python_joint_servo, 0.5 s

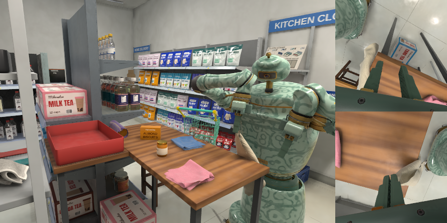R joints 135 5 -86 93 -114 117 115, 498 46 134, 14 -1 -99, -90 -42 -12, 2. L joints 102 61 -53 123 153 -127 36, 470 231 95, 1 -26 -97, 97 25 -5, 32. Torso joints 107. Base. Camera 1204 544 374, -57 -80 -20, -82 58 2
right.servo_j([2.356, 0.082, -1.494, 1.619, -1.990, 2.040, 2.008])
right.gripper.move(0.002)
left.servo_j([1.775, 1.058, -0.932, 2.153, 2.668, -2.223, 0.622])
left.gripper.move(0.032)
torso.move(0.107)
base.move(0.000, 0.000, 0.000)

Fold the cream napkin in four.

right.servo_j([2.299, 0.158, -1.577, 1.512, -2.023, 1.974, 1.880])
right.gripper.move(0.000)
left.servo_j([1.893, 0.939, -1.069, 2.161, 2.626, -2.219, 0.901])
